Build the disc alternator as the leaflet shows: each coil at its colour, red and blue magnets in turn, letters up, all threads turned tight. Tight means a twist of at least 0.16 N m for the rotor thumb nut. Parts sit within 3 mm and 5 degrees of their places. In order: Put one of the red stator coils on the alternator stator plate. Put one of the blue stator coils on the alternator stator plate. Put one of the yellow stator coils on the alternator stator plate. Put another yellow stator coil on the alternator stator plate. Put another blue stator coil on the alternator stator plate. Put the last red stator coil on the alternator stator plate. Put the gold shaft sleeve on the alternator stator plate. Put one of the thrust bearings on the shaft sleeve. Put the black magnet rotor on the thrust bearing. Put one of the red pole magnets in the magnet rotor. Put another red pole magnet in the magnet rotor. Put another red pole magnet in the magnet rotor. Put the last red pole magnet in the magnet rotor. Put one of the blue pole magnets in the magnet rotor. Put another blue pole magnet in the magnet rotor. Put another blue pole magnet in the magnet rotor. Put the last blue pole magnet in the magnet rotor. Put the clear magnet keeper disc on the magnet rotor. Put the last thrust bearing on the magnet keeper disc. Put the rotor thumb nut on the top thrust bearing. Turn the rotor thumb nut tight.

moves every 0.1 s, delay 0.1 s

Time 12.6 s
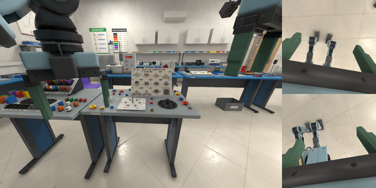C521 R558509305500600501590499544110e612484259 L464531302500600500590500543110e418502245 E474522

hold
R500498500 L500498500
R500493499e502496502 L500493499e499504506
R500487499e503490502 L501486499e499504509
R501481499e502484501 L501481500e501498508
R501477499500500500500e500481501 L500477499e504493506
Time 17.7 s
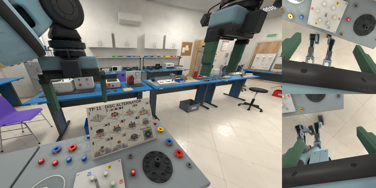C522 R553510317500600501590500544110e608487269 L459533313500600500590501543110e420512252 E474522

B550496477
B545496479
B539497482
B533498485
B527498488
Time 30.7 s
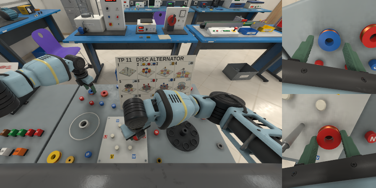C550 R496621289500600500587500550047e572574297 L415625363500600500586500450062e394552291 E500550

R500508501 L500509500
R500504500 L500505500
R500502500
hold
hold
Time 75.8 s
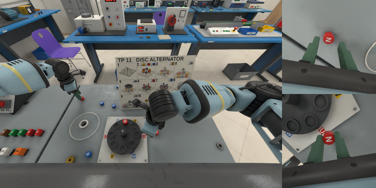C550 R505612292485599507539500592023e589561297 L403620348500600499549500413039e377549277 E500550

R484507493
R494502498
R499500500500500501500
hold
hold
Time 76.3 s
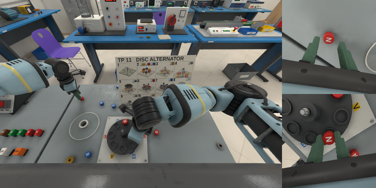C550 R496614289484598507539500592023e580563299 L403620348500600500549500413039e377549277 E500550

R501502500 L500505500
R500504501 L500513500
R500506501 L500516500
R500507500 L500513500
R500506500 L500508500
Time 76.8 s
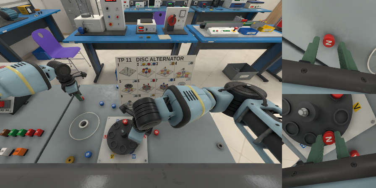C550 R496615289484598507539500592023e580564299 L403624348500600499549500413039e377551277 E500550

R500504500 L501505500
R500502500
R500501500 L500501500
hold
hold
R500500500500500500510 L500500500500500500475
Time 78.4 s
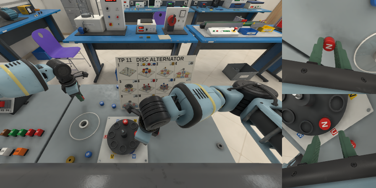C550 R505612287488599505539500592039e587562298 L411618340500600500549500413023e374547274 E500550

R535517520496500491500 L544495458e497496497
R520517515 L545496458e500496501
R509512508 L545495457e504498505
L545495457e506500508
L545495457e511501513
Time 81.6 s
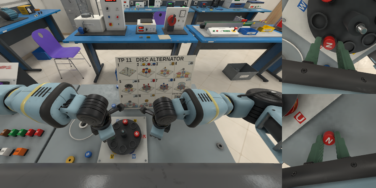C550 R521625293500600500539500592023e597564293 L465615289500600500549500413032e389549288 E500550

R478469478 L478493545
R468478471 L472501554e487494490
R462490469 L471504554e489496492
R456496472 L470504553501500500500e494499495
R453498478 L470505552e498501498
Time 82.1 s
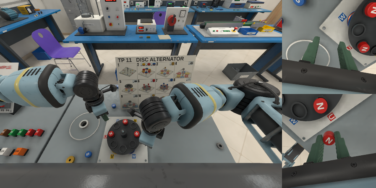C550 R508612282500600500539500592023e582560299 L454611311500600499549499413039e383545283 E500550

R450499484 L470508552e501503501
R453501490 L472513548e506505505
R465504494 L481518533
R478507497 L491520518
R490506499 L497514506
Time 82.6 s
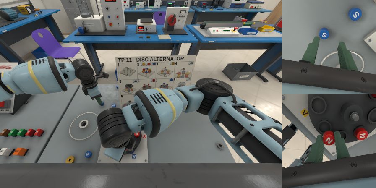C550 R484613274501600500539500592023e555562301 L440616336500600499549499413039e385547284 E500550

L499505501
hold
hold
R501503500 L501508500
R501505500 L501515500
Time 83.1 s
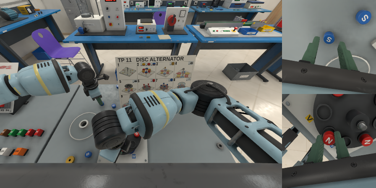C550 R481614274500600500539500592023e552563300 L439620338500600500549500413039e385549285 E500550

R500507500 L501515500
R500507500 L500512500
R500506500 L500508500
R500504500 L500504500
R500502500
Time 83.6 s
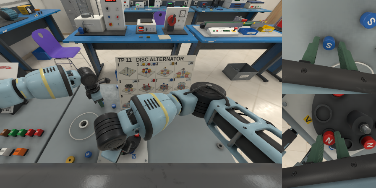C550 R481617274500600500539500592023e553565300 L439627338500600500549500413039e386552285 E500550

hold
hold
R500500500500500500510 L500500500500500500475
R500500500500500500509
hold
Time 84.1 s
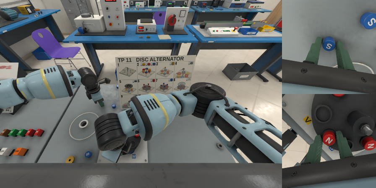C550 R481618274500600500539500592033e553565300 L439627338500600500549500413024e386552285 E500550

hold
R501491500 L501494499
R504476501 L503483496
R517470503500500500510 L511476487
R538475505e537484506 L521477474e497487499
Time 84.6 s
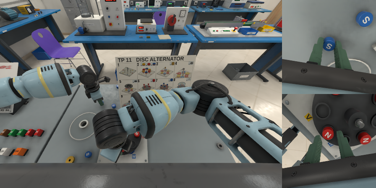C550 R483611274500600500539500592032e553563300 L440622337500600500549500413023e385551285 E500550

R555486507e555489503 L529482465
R562498508e565496497 L533487460
R563506509 L534491458
R563508509 L533492458
R563508508 L532493459
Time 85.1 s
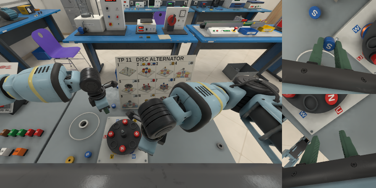C550 R513607278499600500539500592042e583558300 L456614316500600501549501413023e386547285 E500550

R564508508 L532494460e515499511
R563507508 L528498466e518499512
R563507507 L519504477
R563508506 L510506487
R564507504
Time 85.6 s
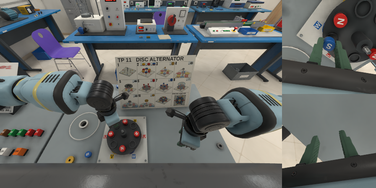C550 R547611282500600500539500592042e620556279 L469614299500600500549500413023e393547291 E500550

R564507501 L501501499
R563507497 L500500500
R563507494
R562508491
R553510491
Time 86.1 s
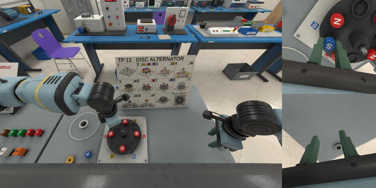C550 R582615281499600500539500592042e644549242 L470614299500600500549500413023e394548291 E500550

R538512493
R522510497
R509505499
hold
hold
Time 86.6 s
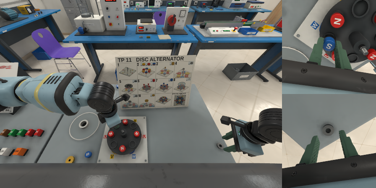C550 R596620278500600500539500592042e647544224 L470614299500600500549500413023e394548291 E500550

R499500500
hold
R499500501
R498500501
hold
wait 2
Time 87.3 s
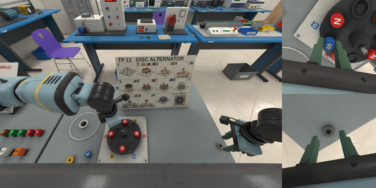C550 R596620278500600500539500592042e647544225 L470614299500600500549500413023e394548291 E500550

L500503499
L500505499
L500507500
L500508501
L500506500
L500504500
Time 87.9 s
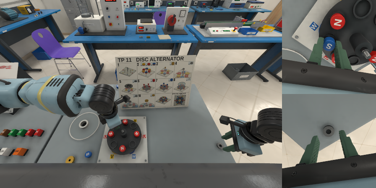C550 R596620278500600500539500592042e647544225 L470617298500600500549500413023e394550291 E500550

hold
hold
hold
L500500500500500500510
L500500500500500500509
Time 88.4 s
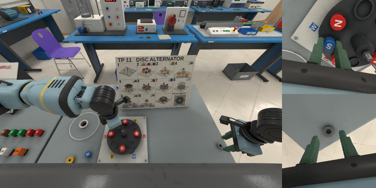C550 R596620278500600500539500592042e647544225 L470618298500600500549500413023e394550291 E500550

hold
hold
L500498500
L499486501
L498474506500501499507
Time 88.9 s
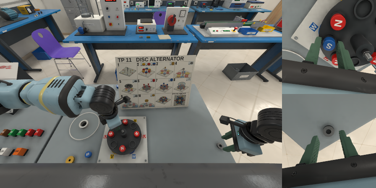C550 R596620278500600500539500592042e647544225 L470617298500600500549500413032e394550291 E500550

L493476522501505498500
L487487539501511496500
L484501547501519494500e487499491
L484512547502525492500e489505492
L485518545503528491500e493511494
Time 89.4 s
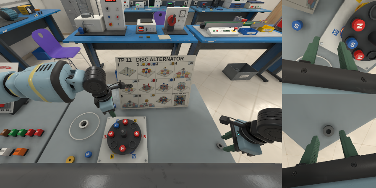C550 R596620278500600500539500592042e647544225 L465610315507600501529498404039e389546288 E500550

L486520543503526492500e497513497
R500500500 L489519534502516495500
L493517521501506498500
L497510510
hold
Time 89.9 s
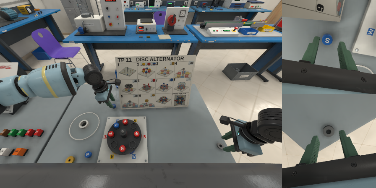C550 R595620278500600500539500592042e647544225 L459619333517598499499499400039e388551287 E500550

hold
hold
L500508500
L501515500
L501515499
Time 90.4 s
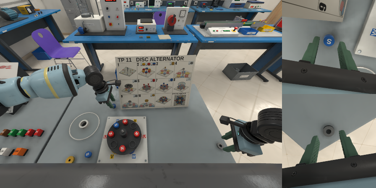C550 R596620278500600500539500592042e647544225 L459622333517598500499500400039e389552287 E500550

L500511500
L500508500
L500505500500500500475
hold
hold
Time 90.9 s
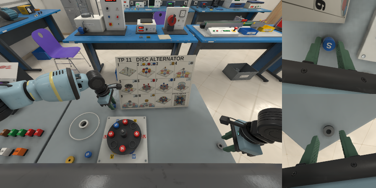C550 R596620278500600500539500592042e647544225 L459627333517598500499500400025e389555287 E500550

hold
L500497500
L501486499
L502473496
L509466484500501500500e495482499
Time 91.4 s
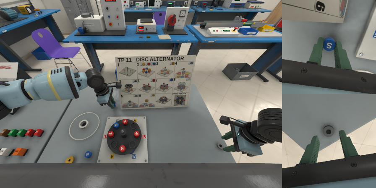C550 R596620278500600500539500592042e647544225 L459623333517598500499500400023e389554287 E500550

L518467470500503500500e496482499
L526477460499507500500e501488502
L530487455499510500500e506494505
L535492456499512500500
L540493460500512500500
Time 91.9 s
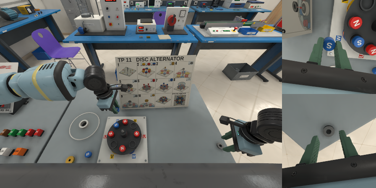C550 R596620278500600500539500592042e647544225 L471610314517599498488500401023e389547288 E500550

L544497466500510500500
L543502471499508500500
L530510481e527505513
L515516490
L505512497500500499500
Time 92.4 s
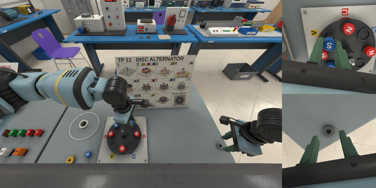C550 R595620278500600500539500592042e647544225 L490611299516599495474499404023e404549296 E500550

hold
hold
L500500500
hold
L500503500
L500505500
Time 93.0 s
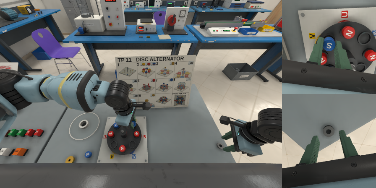C550 R595620278500600500539500592042e647544225 L491614298517598495474500404023e405550297 E500550

L500507500
L500507500
L500506500
L500504500
hold
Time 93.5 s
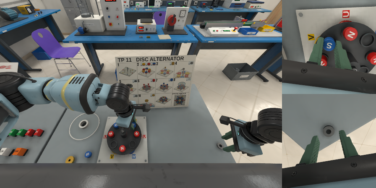C550 R596620278500600500539500592042e647544225 L491617298517598495474500404023e406552296 E500550

hold
hold
L500500501501500500510
L500500501501500500509
L500500500500500500500
hold
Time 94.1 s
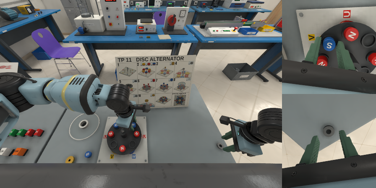C550 R596620278500600500539500592042e647544225 L491617299517598496474500404032e406553296 E500550

L498493502
L494481505
L484478515500499500507
L470485528500497500500
L461493538500494500500
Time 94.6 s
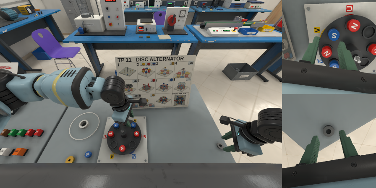C550 R595620278500600500539500592042e647544225 L486610303517598496475500403039e402549295 E500550

L458499540500493500500e472495484
L457502541500492500500e478496486
L458503541500492500500e481498487
L459504542500492500500
L461503544500492500500
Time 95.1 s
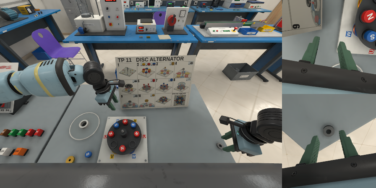C550 R595620278500600500539500592042e647545225 L464611326518598498488500401039e389548288 E500550

L467503548500492501500
L477502553501491501500
L490502555501491500500e527501519
L504502555501492500500e539500524
L513503552501493501500
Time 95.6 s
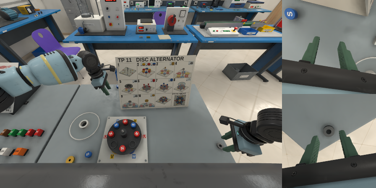C550 R596620278500600500539500592042e647544225 L451612353518598500504499400039e393549290 E500550

L516505544501495501500
L516508538501496500500
L513511530501497500500
L509517519
L506516510
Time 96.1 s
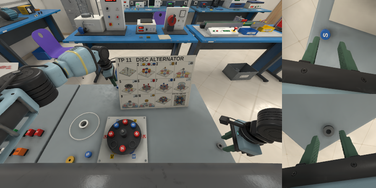C550 R595620278500600500539500592042e647544225 L458617374518598501512499401039e419552301 E500550

L503509504
hold
hold
L501500500
hold
hold
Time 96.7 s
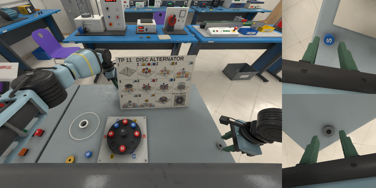C550 R595620278500600500539500592042e647544225 L459620375518598502512500401039e425555302 E500550

L501500500
hold
hold
hold
L500508499
L500515499
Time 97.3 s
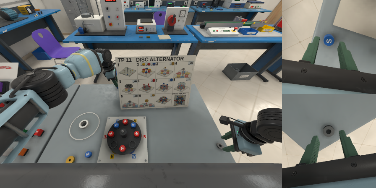C550 R596620278500600500539500592042e647544225 L459620376518598502512500401039e425555302 E500550

L500516499
L501512500
L501508501
L500504500500500500475
hold
